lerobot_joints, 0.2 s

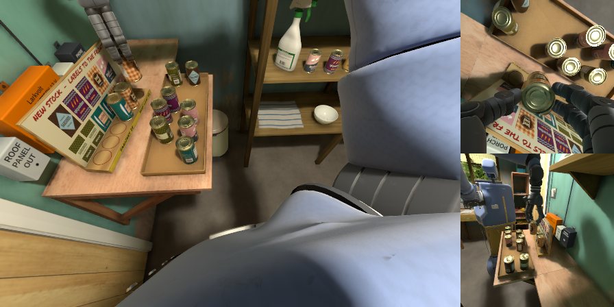R joints 131 13 -114 97 -73 37 -14, 737 34 231, 0 -1 -100, -100 -7 0, 43, tips 0 -34 176, 15 32 178, -15 33 178. Torso joints 548. Base. Camera 120 -33 500, 49 -23 -84, -42 -91 0
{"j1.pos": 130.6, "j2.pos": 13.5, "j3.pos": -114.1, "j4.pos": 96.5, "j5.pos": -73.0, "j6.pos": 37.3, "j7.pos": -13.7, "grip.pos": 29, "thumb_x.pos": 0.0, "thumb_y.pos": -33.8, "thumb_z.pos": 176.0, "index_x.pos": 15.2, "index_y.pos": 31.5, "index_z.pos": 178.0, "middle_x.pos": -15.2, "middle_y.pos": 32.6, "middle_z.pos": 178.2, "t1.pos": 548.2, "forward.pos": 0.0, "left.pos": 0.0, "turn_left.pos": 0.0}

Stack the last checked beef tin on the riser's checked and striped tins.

{"j1.pos": 131.3, "j2.pos": 10.4, "j3.pos": -114.2, "j4.pos": 95.2, "j5.pos": -70.8, "j6.pos": 38.7, "j7.pos": 5.4, "grip.pos": 19, "thumb_x.pos": 0.0, "thumb_y.pos": -14.3, "thumb_z.pos": 170.3, "index_x.pos": 15.2, "index_y.pos": 16.0, "index_z.pos": 174.0, "middle_x.pos": -15.2, "middle_y.pos": 15.9, "middle_z.pos": 174.1, "t1.pos": 548.7, "forward.pos": 0.1, "left.pos": 0.0, "turn_left.pos": 0.0}
